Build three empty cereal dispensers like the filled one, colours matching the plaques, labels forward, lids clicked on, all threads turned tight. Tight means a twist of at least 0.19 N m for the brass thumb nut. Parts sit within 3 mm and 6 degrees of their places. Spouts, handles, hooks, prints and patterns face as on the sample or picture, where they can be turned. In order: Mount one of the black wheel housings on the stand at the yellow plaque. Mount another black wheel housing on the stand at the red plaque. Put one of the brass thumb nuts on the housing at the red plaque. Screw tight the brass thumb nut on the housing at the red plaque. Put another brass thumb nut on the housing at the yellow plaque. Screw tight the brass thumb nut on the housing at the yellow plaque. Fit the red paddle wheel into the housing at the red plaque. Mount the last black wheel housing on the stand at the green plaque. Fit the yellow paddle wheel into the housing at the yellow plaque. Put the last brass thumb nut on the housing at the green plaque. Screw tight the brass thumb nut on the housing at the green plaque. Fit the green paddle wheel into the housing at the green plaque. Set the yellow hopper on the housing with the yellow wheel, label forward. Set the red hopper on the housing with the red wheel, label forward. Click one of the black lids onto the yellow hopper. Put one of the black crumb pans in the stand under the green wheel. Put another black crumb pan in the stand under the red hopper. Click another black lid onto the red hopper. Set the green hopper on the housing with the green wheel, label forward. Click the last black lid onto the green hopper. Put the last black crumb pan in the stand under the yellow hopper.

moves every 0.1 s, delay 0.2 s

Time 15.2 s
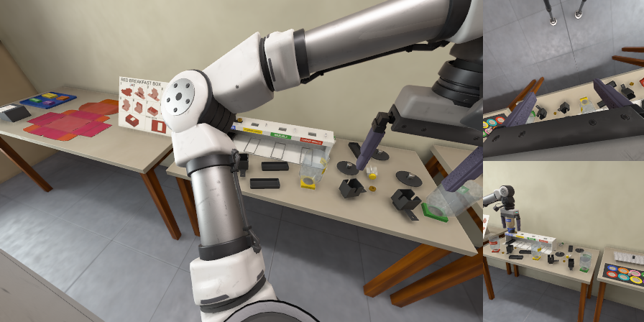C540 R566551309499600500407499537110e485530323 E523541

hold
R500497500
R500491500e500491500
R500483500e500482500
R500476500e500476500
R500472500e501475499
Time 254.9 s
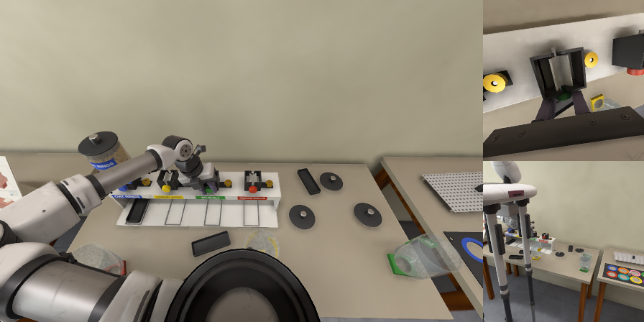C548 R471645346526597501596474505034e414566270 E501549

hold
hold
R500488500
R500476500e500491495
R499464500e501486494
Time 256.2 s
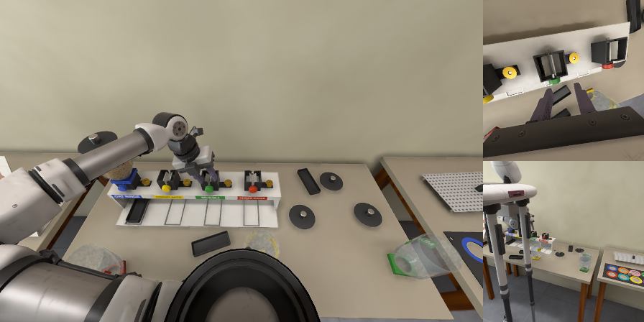C548 R472625346526596500596474505040e414558267 E501549

hold
B496501500
B486504500
B472509500
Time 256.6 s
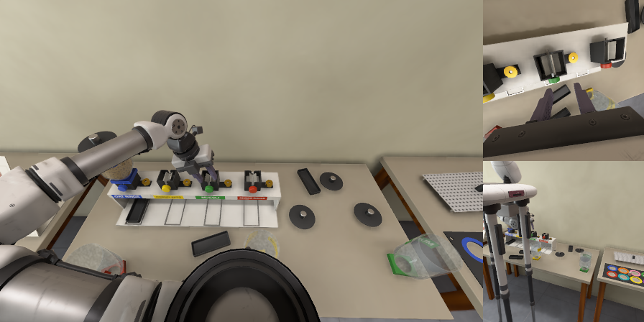C548 R472624346526596500596474505040e414557267 E501549

B458513500
B448517500
B442518499
B441519499
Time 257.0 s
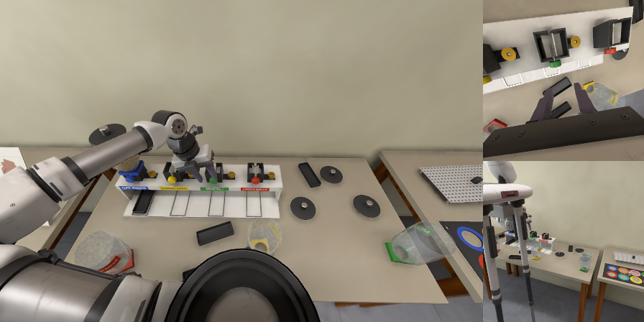C548 R472624346526596500596474505040e414557267 E501549

B444517500
B452515500
B463512500
B477508500
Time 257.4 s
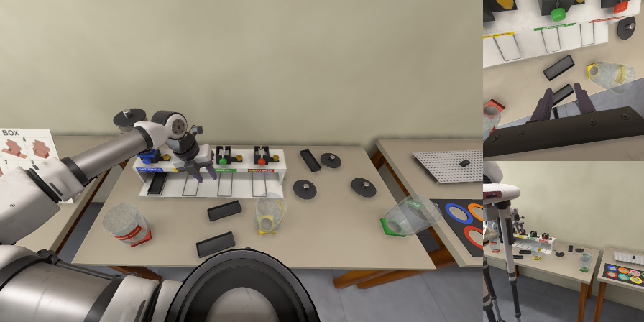C548 R472624347526596501596474505040e415558268 E501549

hold
hold
hold
hold
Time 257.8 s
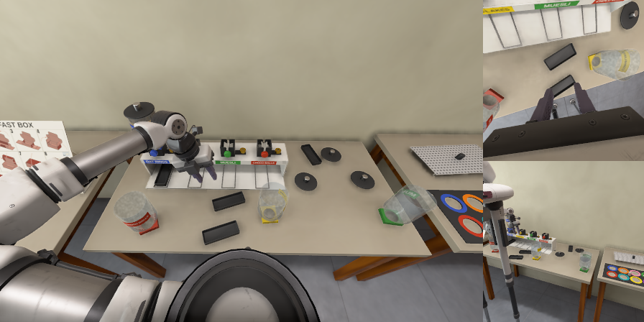C548 R472624346526596501596474505040e415558267 E501549

hold
hold
hold
R510501498
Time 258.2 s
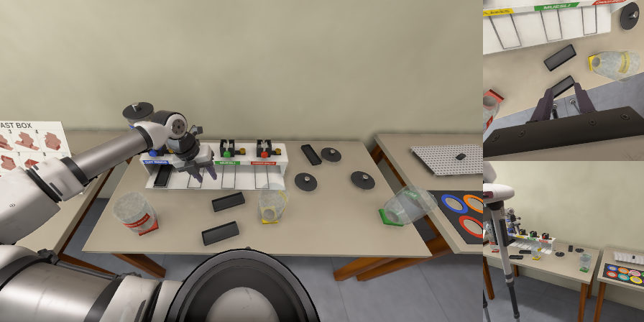C548 R472624346526596500596474505040e414558267 E501549

R522503495500499500540
R535506493499495503540
R543508492498491506540
R549508490497488509540
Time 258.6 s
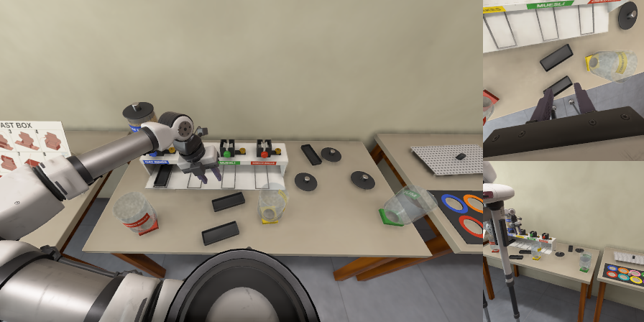C548 R478625345526597501596474506040e415557269 E501549

R551507489497486510540e519484546
R552505488497485510540e522492551
R552504488498484509540e527501555
R551503489499485509500e531502556
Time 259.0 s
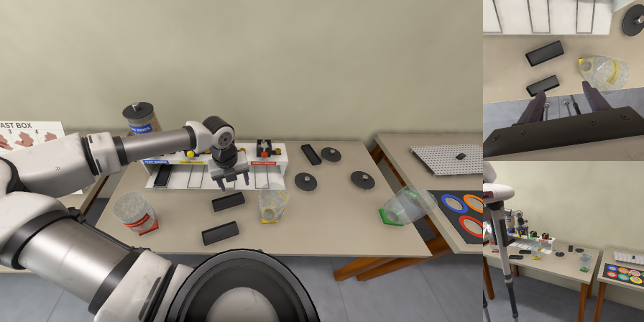C548 R500629341512599500596489526085e423549289 E501549

R551503489499486508500e539498556
R549505489499490506500e543496551
R545508490500495503500
R534511493500498501500
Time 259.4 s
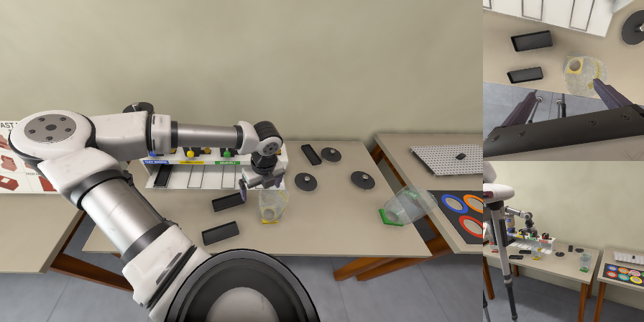C548 R519630337501600500590499543110e434549306 E501549

R522511496
R510508498
hold
hold
